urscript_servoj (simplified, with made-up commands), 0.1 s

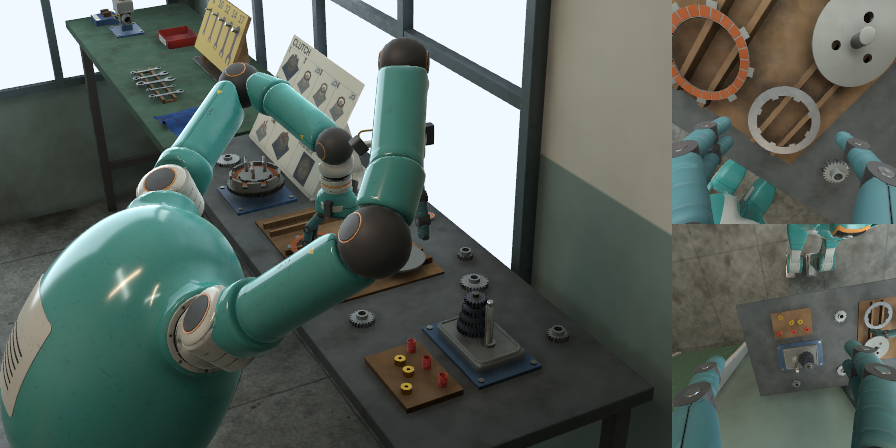R joints 168 73 -87 94 134 -115 -26, 398 -187 360, 0 0 -100, 0 100 0, 126, tips 0 -75 146, 12 74 147, -12 74 147. L joints 139 81 -95 128 -72 80 26, 410 184 73, 0 1 -100, 67 -74 0, 114, tips 0 66 145, 12 -65 146, -12 -64 146. Torso joints 328. Base. Camera -108 -1412 1070, 27 83 -49, 94 -33 -4
right: servoj([2.9308, 1.2807, -1.5237, 1.6364, 2.3337, -2.0103, -0.4521])
right: rq_move(0)
right: set_thumb([0.000, -0.075, 0.146])
right: set_index([0.012, 0.074, 0.147])
right: set_middle([-0.012, 0.074, 0.147])
left: servoj([2.4202, 1.4062, -1.6495, 2.2421, -1.2573, 1.4029, 0.4591])
left: rq_move(25)
left: set_thumb([0.000, 0.066, 0.145])
left: set_index([0.012, -0.065, 0.146])
left: set_middle([-0.012, -0.064, 0.146])
set_torso([0.328])
set_base([0.000, 0.000, 0.0000])

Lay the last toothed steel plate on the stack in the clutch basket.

left: servoj([2.3995, 1.3989, -1.6542, 2.2516, -1.2825, 1.3803, 0.4725])
left: set_index([0.012, -0.066, 0.146])
left: set_middle([-0.012, -0.064, 0.147])
